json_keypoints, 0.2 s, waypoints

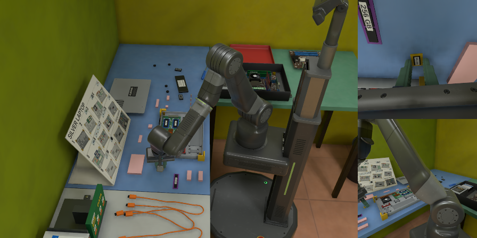R 414 323 14, 9 -26 -96, 94 34 0, 20. Base. Camera 95 1314 1151, 18 -74 -65, -97 -24 0
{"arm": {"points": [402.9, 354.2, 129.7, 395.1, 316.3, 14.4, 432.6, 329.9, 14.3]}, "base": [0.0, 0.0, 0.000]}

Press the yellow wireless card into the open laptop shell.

{"arm": {"points": [403.5, 353.5, 141.4, 404.9, 319.1, 26.0, 423.8, 325.9, 26.0]}, "base": [-0.2, 0.1, 0.000]}
